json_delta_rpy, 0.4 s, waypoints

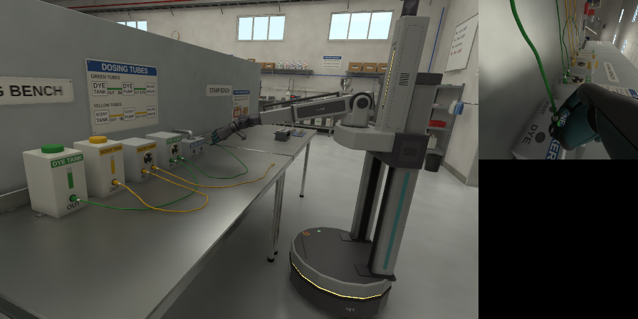R 844 18 93, 75 -24 -62, 30 95 0, 0, tips 15 39 121, 16 62 122, 7 32 69, -8 28 64, -17 31 56. Base. Camera 552 1543 443, 8 -96 -27, -99 -10 6

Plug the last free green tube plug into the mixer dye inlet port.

{"arm": {"position": {"x": 8.8, "y": -2.7, "z": -2.3}, "rotation": {"roll": 0.1, "pitch": -0.4, "yaw": 0.7}, "thumb": {"thumb_x": 2.0, "thumb_y": 11.9, "thumb_z": -4.9}, "index": {"index_x": 1.3, "index_y": -14.0, "index_z": -4.1}, "middle": {"middle_x": -0.1, "middle_y": 0.0, "middle_z": -0.1}, "ring": {"ring_x": -0.4, "ring_y": -0.1, "ring_z": -2.0}, "little": {"little_x": 0.0, "little_y": 1.0, "little_z": 0.0}}, "base": {"forward": 0.0, "left": -0.1, "turn_left": 0.0}}
